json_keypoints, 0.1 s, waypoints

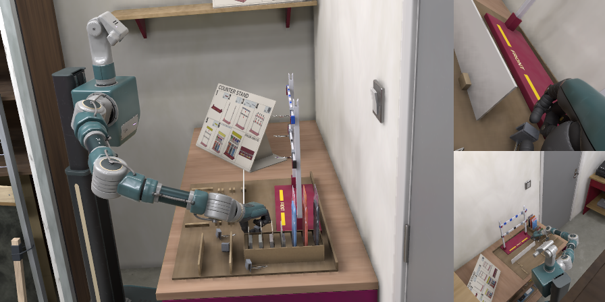R 638 -231 26, 21 26 -94, 45 83 33, 11, tips 17 28 106, 18 66 107, 6 43 74, -10 40 66, -22 39 60. Base. Camera 1059 -1730 903, -30 88 -36, 95 29 -8
{"arm": {"points": [612.9, -262.1, 138.8, 631.1, -244.1, 20.5, 645.1, -217.8, 30.8], "thumb": [17.1, 28.1, 105.9], "index": [17.7, 65.9, 107.3], "middle": [6.3, 43.3, 74.1], "ring": [-9.8, 40.2, 66.0], "little": [-21.7, 39.2, 59.6]}, "base": [0.0, 0.0, 0.000]}

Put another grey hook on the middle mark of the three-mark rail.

{"arm": {"points": [613.8, -260.7, 131.8, 631.9, -242.8, 13.4, 646.0, -216.4, 23.9], "thumb": [17.2, 28.0, 105.9], "middle": [5.5, 43.3, 74.4], "ring": [-9.8, 39.5, 65.9], "little": [-21.4, 39.1, 59.0]}, "base": [0.0, 0.2, -0.001]}
